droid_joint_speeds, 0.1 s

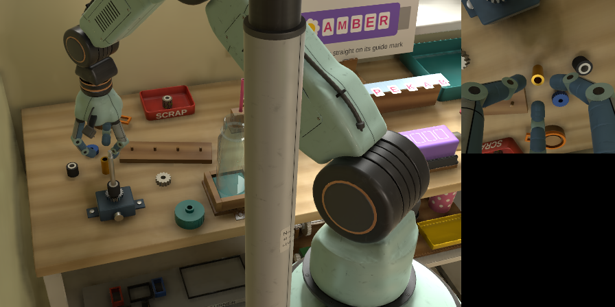R joints -16 43 89 -3 42 -6, 525 157 67, 0 0 -100, 91 41 0, 33, tips 0 -24 146, 21 12 146, -21 12 146. Torso joints 289. Base. Camera -378 503 889, 60 -45 -66, -56 -83 5

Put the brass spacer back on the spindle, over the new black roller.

[0.01, 0.12, -0.02, 0.00, -0.10, 0.00, 0.80, 0.000, 0.033, -0.003, -0.031, -0.016, -0.011, 0.039, -0.020, -0.005, 0.000, 0.000, 0.000, 0.00]
